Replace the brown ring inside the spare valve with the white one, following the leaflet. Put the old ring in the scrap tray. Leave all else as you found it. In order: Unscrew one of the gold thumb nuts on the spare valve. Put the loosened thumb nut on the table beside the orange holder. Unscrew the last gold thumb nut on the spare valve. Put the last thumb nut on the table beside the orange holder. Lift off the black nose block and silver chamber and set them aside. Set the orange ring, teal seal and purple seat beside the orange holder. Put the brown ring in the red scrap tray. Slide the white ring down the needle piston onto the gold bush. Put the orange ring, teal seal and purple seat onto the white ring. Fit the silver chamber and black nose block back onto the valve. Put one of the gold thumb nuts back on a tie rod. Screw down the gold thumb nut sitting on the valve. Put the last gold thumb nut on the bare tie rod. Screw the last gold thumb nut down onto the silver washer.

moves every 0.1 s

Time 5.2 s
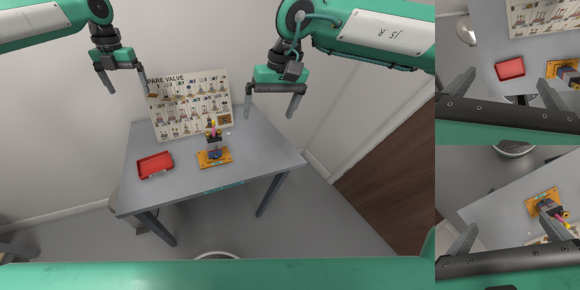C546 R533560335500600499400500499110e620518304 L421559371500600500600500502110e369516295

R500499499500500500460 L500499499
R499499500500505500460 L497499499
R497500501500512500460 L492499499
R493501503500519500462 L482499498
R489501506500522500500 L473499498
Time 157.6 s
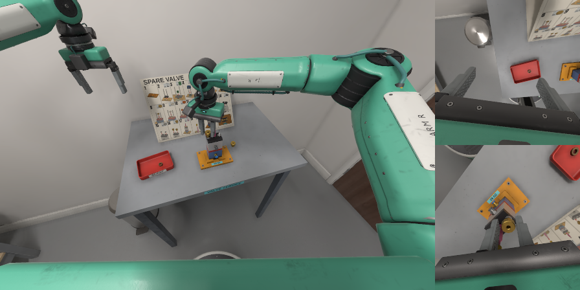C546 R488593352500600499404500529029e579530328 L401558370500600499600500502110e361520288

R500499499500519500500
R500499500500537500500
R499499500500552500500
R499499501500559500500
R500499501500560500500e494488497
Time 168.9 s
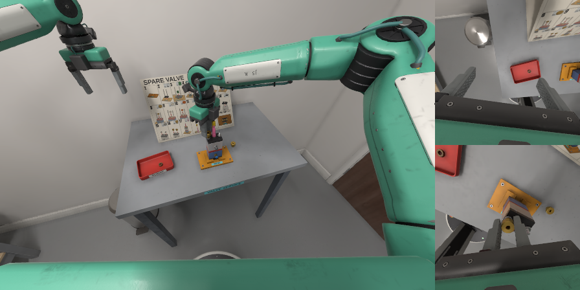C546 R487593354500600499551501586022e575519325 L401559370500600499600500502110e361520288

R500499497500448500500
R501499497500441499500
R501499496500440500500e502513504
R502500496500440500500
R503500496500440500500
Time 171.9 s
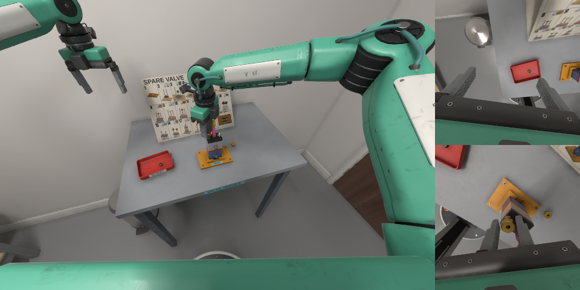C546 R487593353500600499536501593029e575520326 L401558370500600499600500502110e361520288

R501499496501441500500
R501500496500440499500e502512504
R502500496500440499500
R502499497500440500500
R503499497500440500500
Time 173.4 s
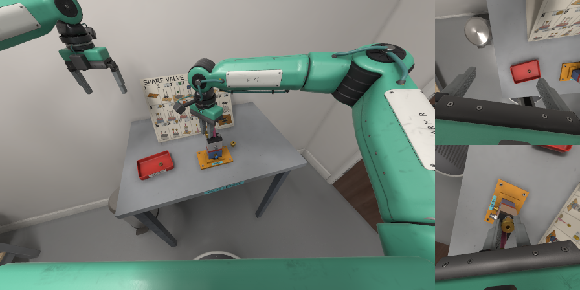C546 R487593352500600499431501572022e577528328 L401559370500600499600500502110e361520288

R499499501500560500500
R500499501500560500500
R501499501500560500500e494487496
R501499501501560500500
R502499501501556500500
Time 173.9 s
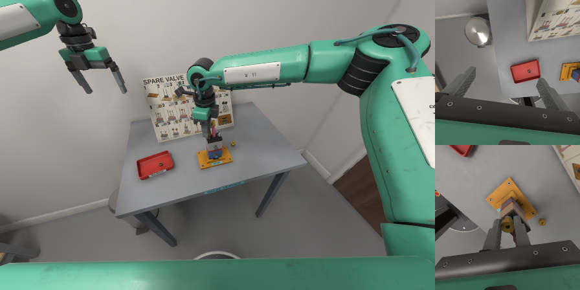C546 R487593353500600499534501594022e575520326 L401558370500600499600500502110e361520288

R502499501500536501500
hold
R501499499501502500500
hold
hold
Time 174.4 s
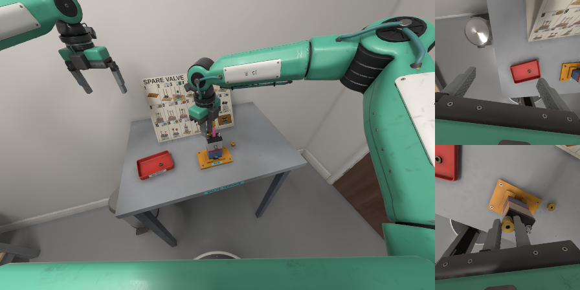C546 R487593354500600499562501579022e575519325 L401558370500600499600500502110e361520288

R501499499500492500510
R500499498500481500506
R500499498501463500500e500507503
R500499497501448500500
R501499496500441500500
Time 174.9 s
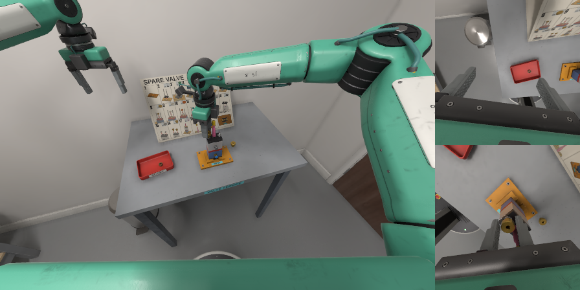C546 R487593353500600500515500599028e576522326 L401558370500600499600500502110e361520288

R502500496500440499500
R502500496500440500500
R502500496500440500500e503511503
R503499497500440500500
R503498498500444500500
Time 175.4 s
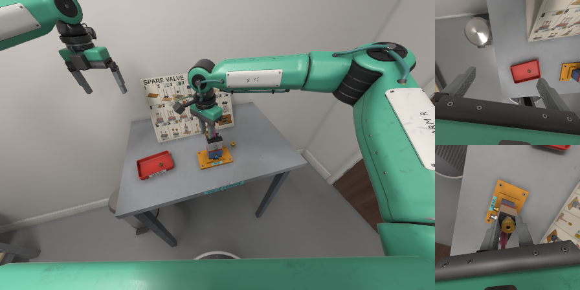C546 R488593352500600499418500557028e578528328 L401558370500600499600500502110e361520288

R503500499500465500500
R502500499500487500500
hold
hold
R500499499500509500488
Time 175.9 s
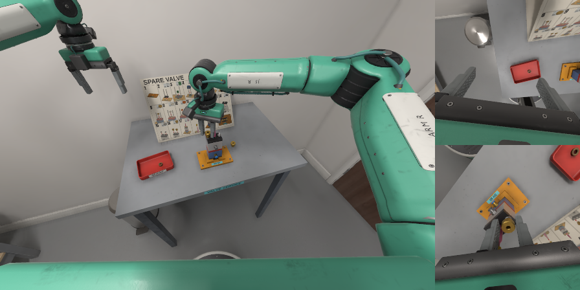C546 R488593352499600499404500529028e579531329 L401559370500600499600500502110e361520288

R500499499500520500500
R500499500500537500500
R499499500500552500500e494489498
R499499501500559500500
R500499501500560500504
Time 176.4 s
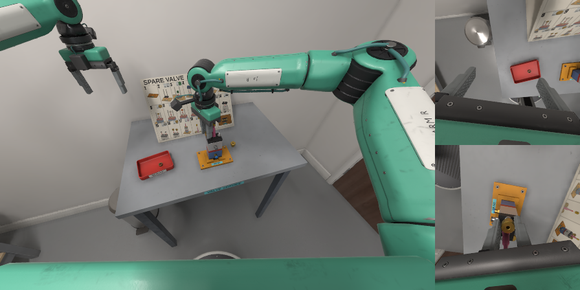C546 R487594352500600499448501586024e577527328 L401559370500600499600500502110e361520288

R501499501500560500500e494488497
R501499501500560500500
R502499501500560500500
R502499501500556500500
R502499500500535500500
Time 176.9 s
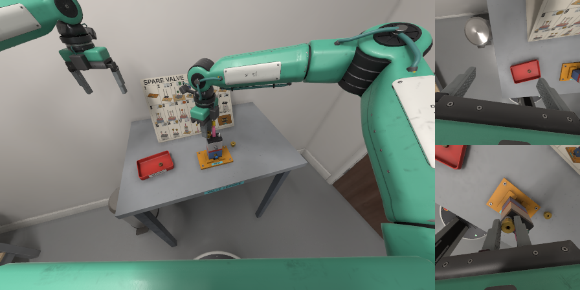C546 R487594354500600499552501585024e575520326 L401559370500600499600500502110e361520288

R502499499500513500500
hold
hold
R501499499500492500510e497500500
R501499498500480500505
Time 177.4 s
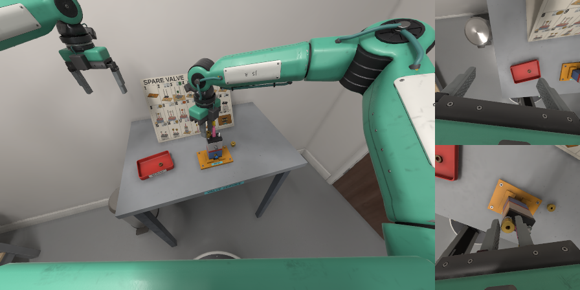C546 R487594354500600499558501581034e575519325 L401558370500600499600500502110e361520288

R500498497500463500500
R500499497500449500500
R501500497500442500500
R501500496500440500500e502514505
R502499496500439500500e502512504
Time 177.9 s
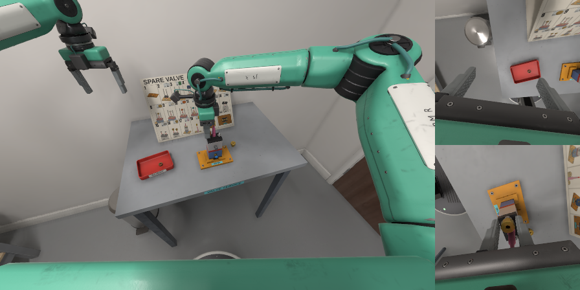C546 R487593353500600499472501596029e577525327 L401558370500600499600500502110e361520288

R502499496501440500500e503511503
R503500497501440500500
R503499498500444499500
R503499499500465499500
R502499499500487500500
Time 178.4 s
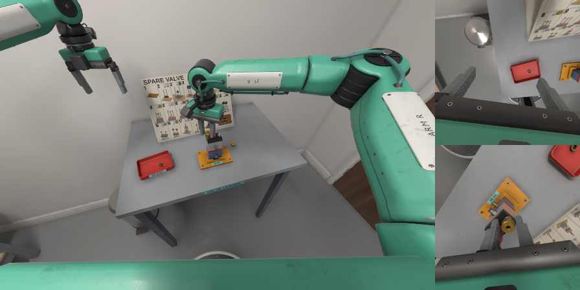C546 R488593352500600500405500531029e578531328 L401559370500600499600500502110e361520288

R501499499
hold
R501500499500502500488
R501499499500508500500
R500499499500519500500
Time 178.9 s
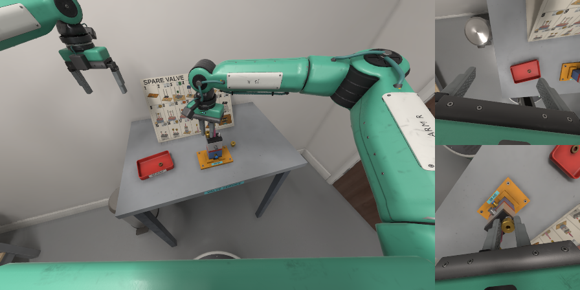C546 R488593352500600499406500534023e578531329 L401559370500600499600500502110e361520288

R499499499500536500500
R499499500500551501500e495490498
R499499500500559501500
R499499501500560500500
R500499501500560500500
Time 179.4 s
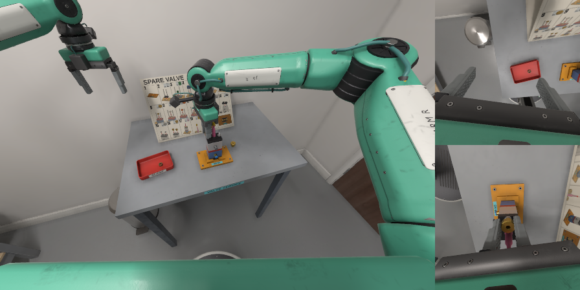C546 R487594353500600499468501595022e576526327 L401558370500600499600500502110e361520288

R501499501500560501500e495486496
R501499501501560500500
R501499501500556500500
R502498501500536500500
hold
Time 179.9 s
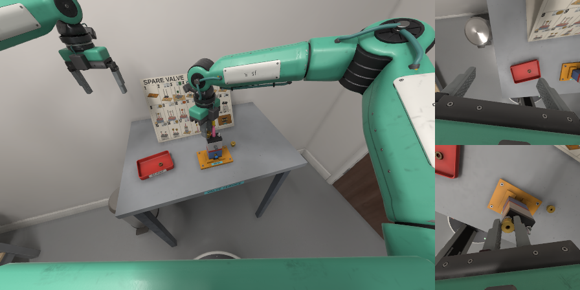C546 R487594354500600499560501580022e575519325 L401558370500600499600500502110e361520288

hold
hold
hold
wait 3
R500497499501492500510
R500497498501481500506
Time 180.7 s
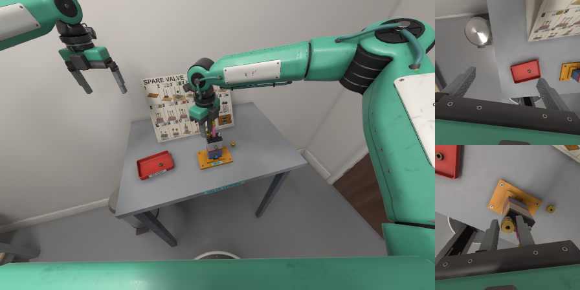C546 R487593354500600499555501584032e575519325 L401558370500600499600500502110e361520288

R500498497500464500500
R501500496500449499500
R501501497500441499500e502515505
R501500496500440500500
R502499496500440500500
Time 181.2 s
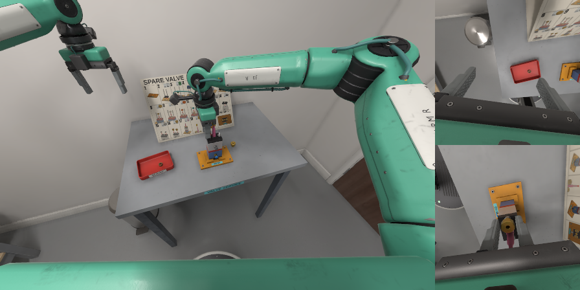C546 R487593352500600499461501592028e577525327 L401559370500600499600500502110e361520288

R503499496500440500500e503512503
R503500497500440500500e502511503
R503499498500444500500
R503499499500464500500
hold
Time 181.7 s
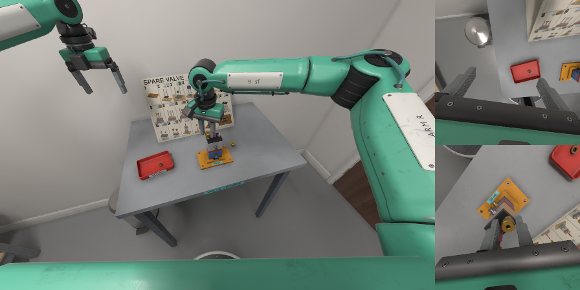C546 R488593352500600499404500529028e579531329 L401559370500600499600500502110e361520288

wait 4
R501500498
hold
R501500499
hold
hold
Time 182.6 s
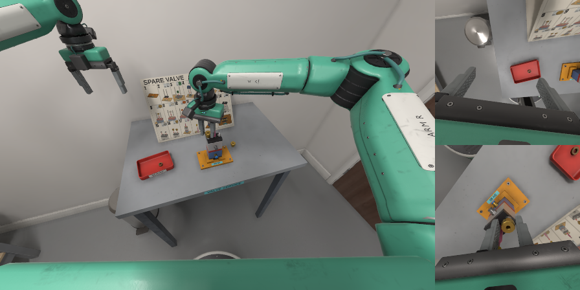C546 R488594352500600499405500530028e579531329 L401559370500600499600500502110e361520288

R500499499500508500488
R500499499500519500500
R499499499500536500500
R499499500500551500500e495490498
R499499501500559500500
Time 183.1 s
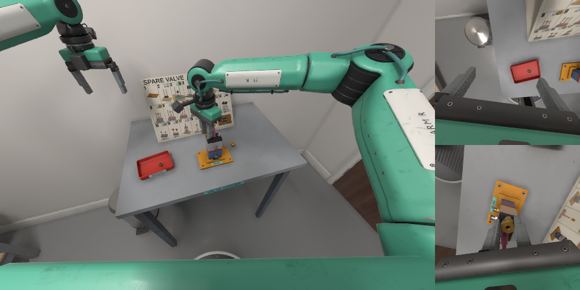C546 R487594352500600499439501579024e577528328 L401559370500600499600500502110e361520288

R500499501500560500504
R500499501500560500500e495489497
R501499501500560501500
R501499501501560500500
R502499501500556500500e495487496
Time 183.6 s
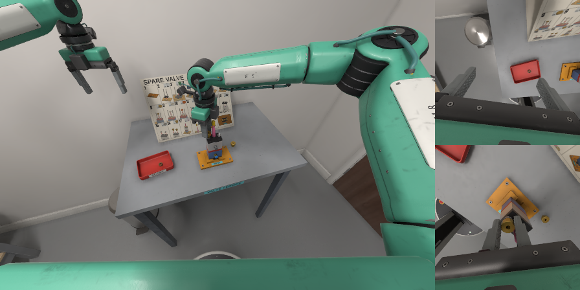C546 R487594353500600499544501590024e575522326 L401558370500600499600500502110e361520288

R502499501500536500500
hold
R501499499
hold
R501499499501499500510
R501499499501492500505
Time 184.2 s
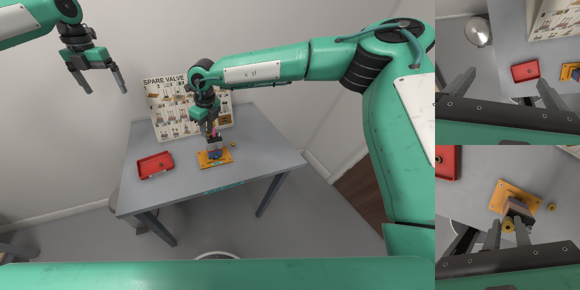C546 R487594354500600499561501579032e575519325 L401559370500600499600500502110e361520288

R501499498500481500500
R500499497500464500500
R500499497500449500500
R501500496500441500500
R501500496500440500500e502513504
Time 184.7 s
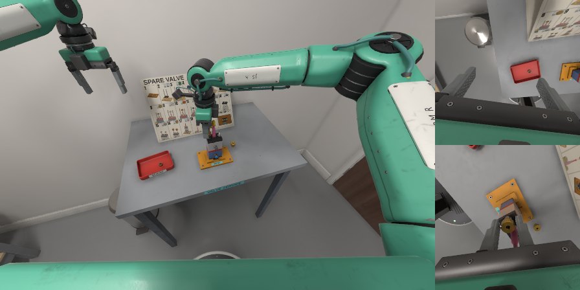C546 R487594353500600499494501600029e576525327 L401559370500600499600500502110e361520288

R502500496500440500500e502511503
R502499497501440500500
R503499497501440500500
R504499498500444499500
R503500498500464499500
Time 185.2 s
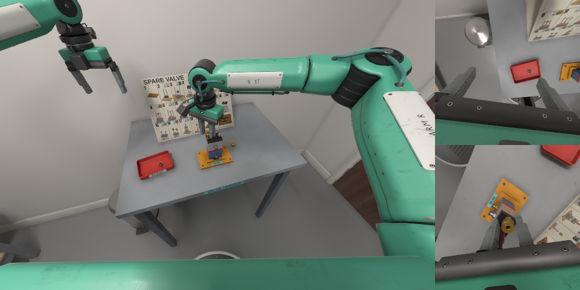C546 R488593352500600500408500540029e579531329 L401558370500600499600500502110e361520288

hold
R501499499500498500500
hold
R501499499
R501499499500502500488
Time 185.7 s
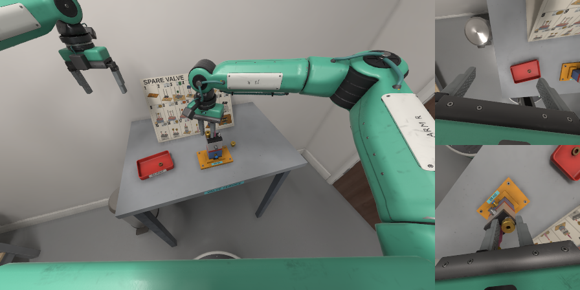C546 R488594352500600499404500529029e579531329 L401558370500600499600500502110e361520288

R500499499500509500500
R500499499500519500500
R500499500500536501500e496493499
R499499500500551501500
R499499501500558501500
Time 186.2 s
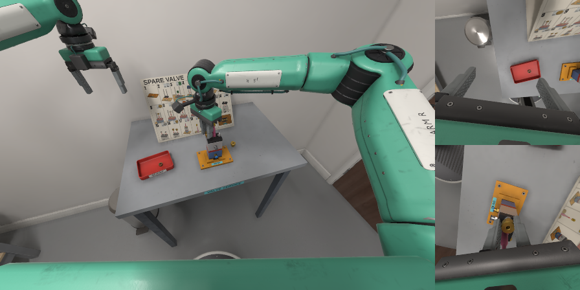C546 R487594352500600499439501579022e578528328 L401558370500600499600500502110e361520288

R500499501500560501500e495488497
R500499501500560500500
R501499502500560500500
R502499502500560500500
R502499501500557500500e495487496
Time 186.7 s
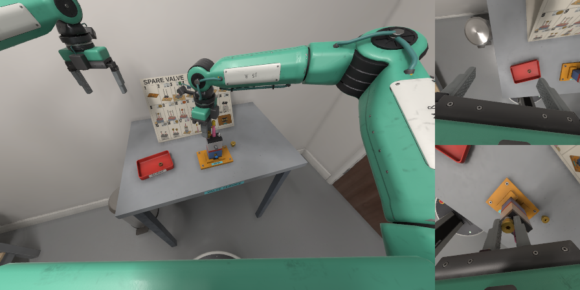C546 R487594354500600499543501590022e576522326 L401558370500600499600500502110e361520288

R502499500501536500500
R502499499500513500500
hold
R501499499500500500500
R501499499500499500510
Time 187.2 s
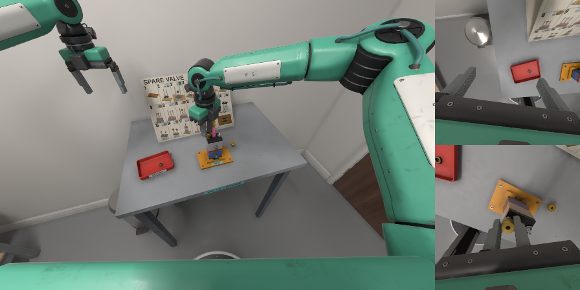C546 R487594354500600499562501579024e575519325 L401559370500600499600500502110e361520288

R501499498500492500507
R501499498501481500500
R500499498501464500500
R500499497500449500500
R501499496500441500500
